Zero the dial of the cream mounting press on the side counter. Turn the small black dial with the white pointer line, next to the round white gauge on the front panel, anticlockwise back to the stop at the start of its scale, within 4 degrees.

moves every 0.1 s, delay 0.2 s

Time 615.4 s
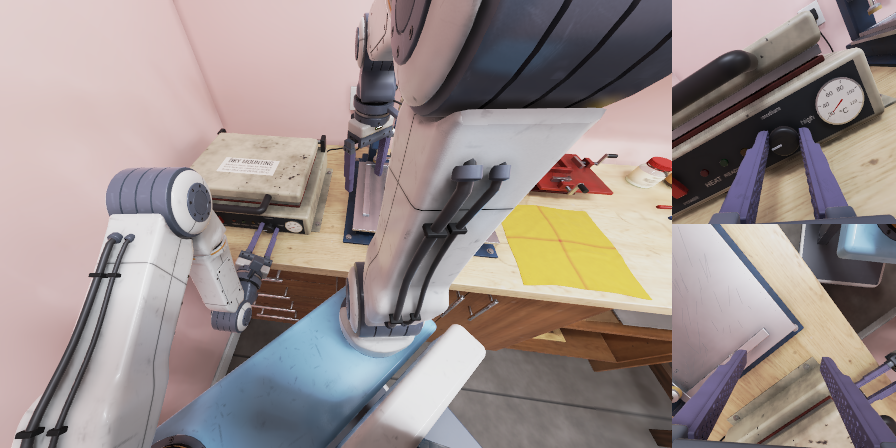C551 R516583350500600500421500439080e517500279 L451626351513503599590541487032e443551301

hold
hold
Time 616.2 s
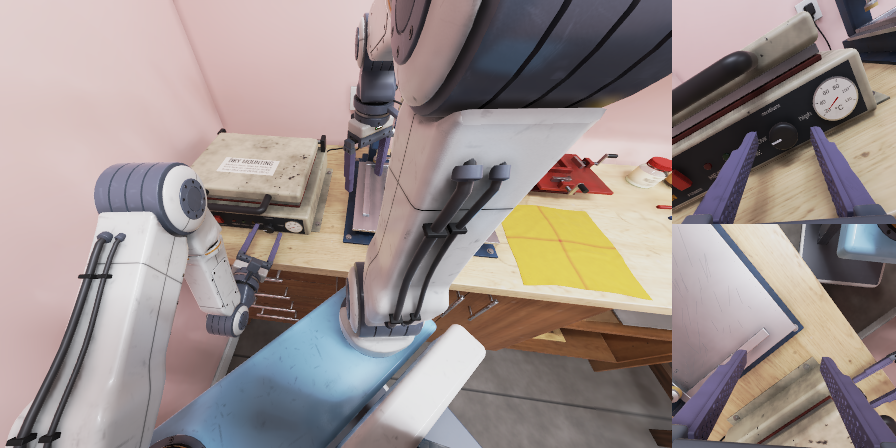C551 R516583350500600500421500439080e517500279 L451625346513513598590540483057e442546299

L502496495482506503504
L500495496482507505500
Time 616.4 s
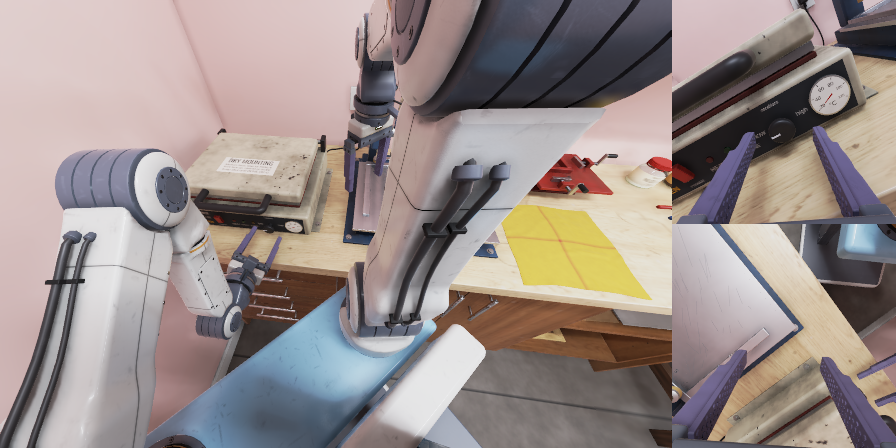C551 R516583350500600500421500439080e517500279 L451625344515520597589539478062e441542297

L499494494482506506507
L495494491482505508500
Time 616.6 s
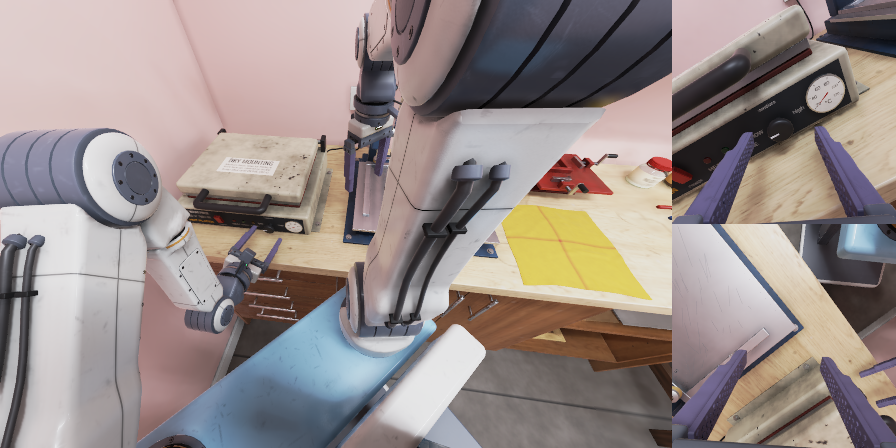C551 R516583350500600500421500439080e517500279 L451624343519534592587538468066e439529288

L493493488482503509507
L489491485482501509500
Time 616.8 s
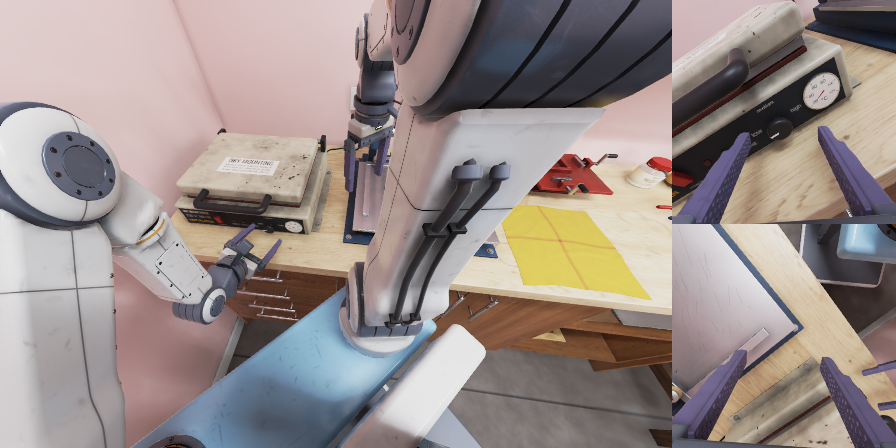C551 R516583350500600500421500439080e517500279 L451623342520542588585538463073e438525284

L486489482483499509500
L483487479483497510500
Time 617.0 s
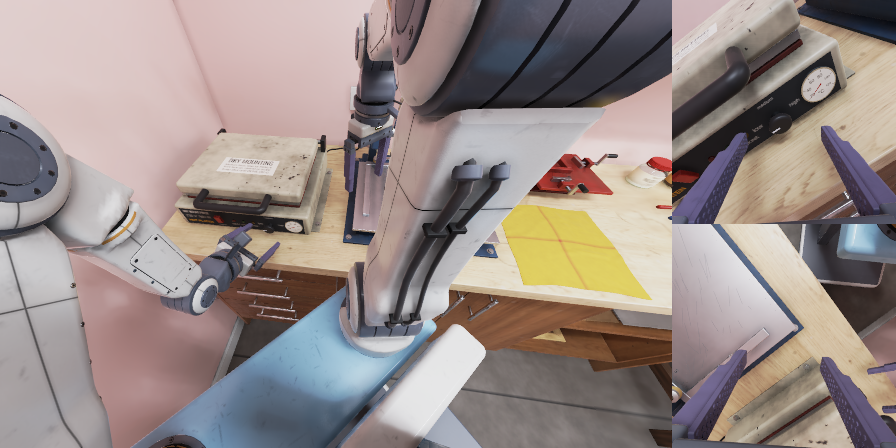C551 R516583350500600500421500439080e517500279 L449622339518555581581538456080e439515272

L482486478483496510500
L484486479485495508500
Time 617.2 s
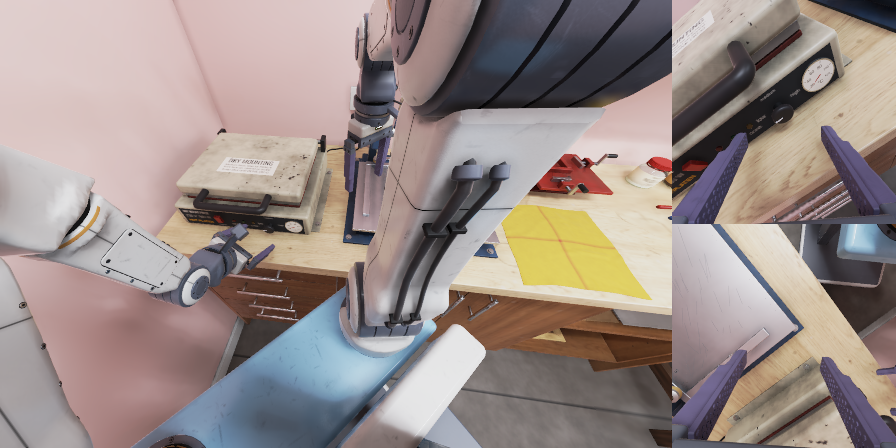C551 R515583350500600500421500439080e517500279 L446619336514564575579538453080e440509263

L488488483488495505500
L493493488493496503500
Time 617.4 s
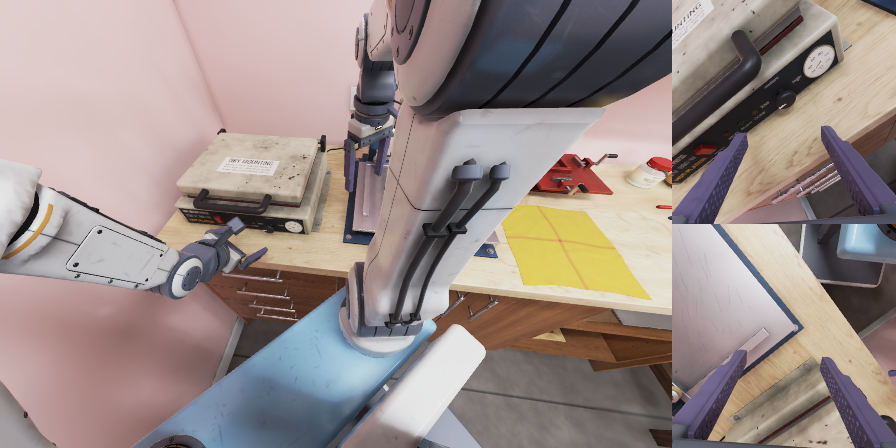C551 R516583350500600500421500439080e517500279 L443617333509570571579538452080e441507259

hold
hold
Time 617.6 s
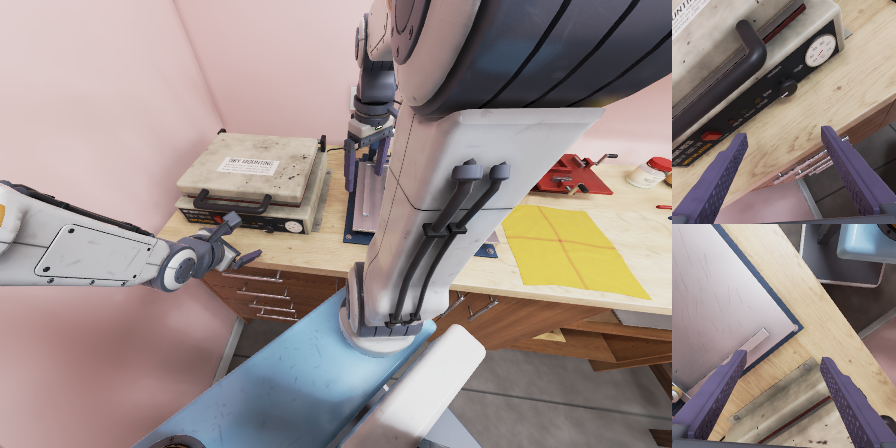C551 R516583350500600500421500439080e517500279 L441615330504576565579537452080e442504250

L499500500
hold
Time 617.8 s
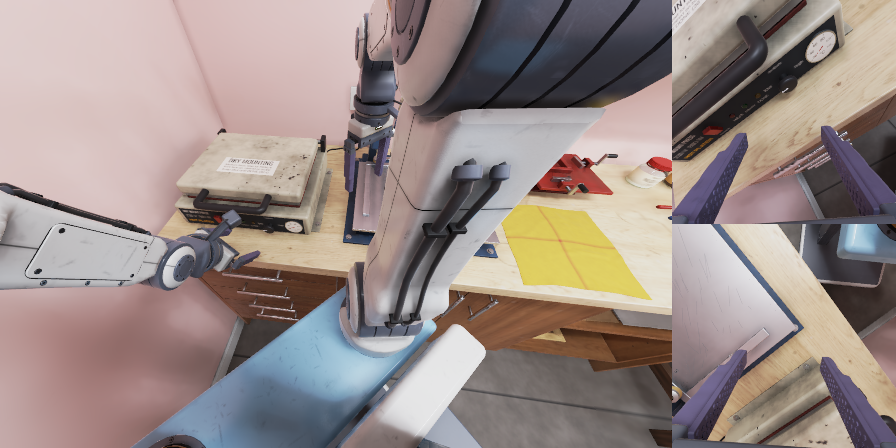C551 R516583350500600500421500439080e517500279 L441615329503576565579537452080e442503250

hold
hold
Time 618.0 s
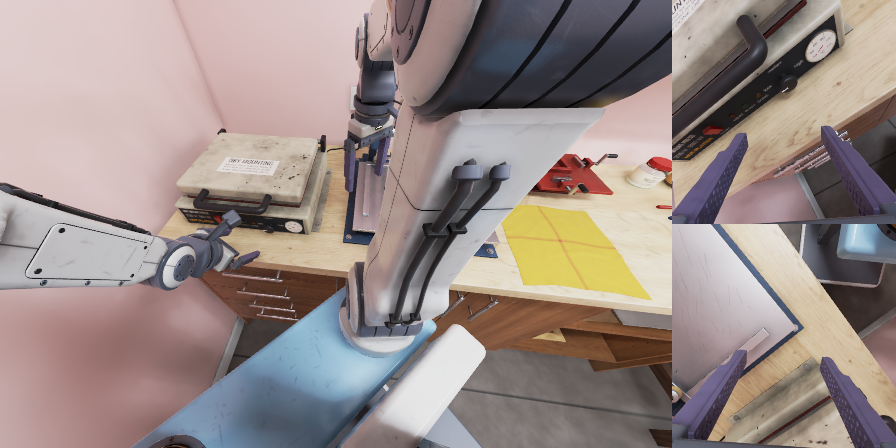C551 R516583350500600500421500439080e517500279 L441615329503576565579537452080e442503250

hold
hold
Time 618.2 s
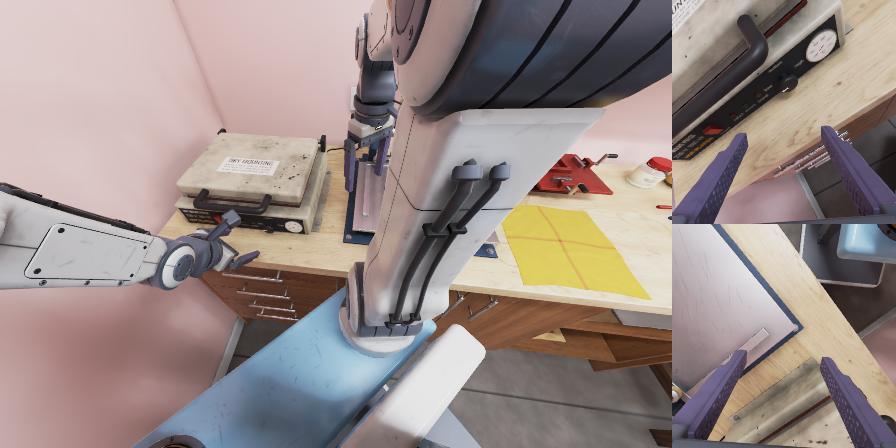C551 R516583350500600500421500439080e517500279 L441615329503576565579537452080e442503250

hold
hold
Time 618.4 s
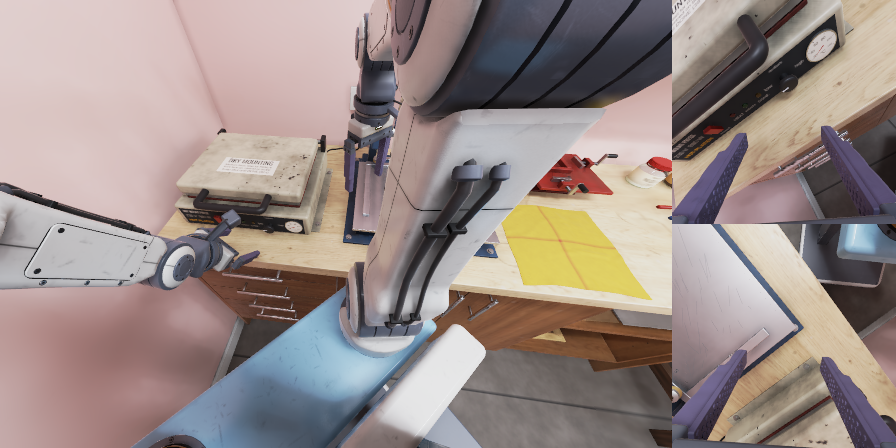C551 R516583350500600500421500439080e517500279 L441615329503576565579537452080e442503250

hold
hold
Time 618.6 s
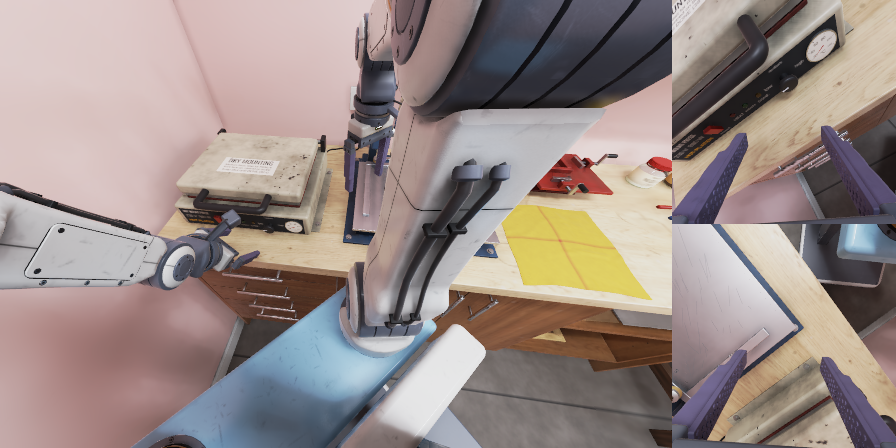C551 R516583350500600500421500439080e517500279 L441615329503576565579537452080e442503250

done
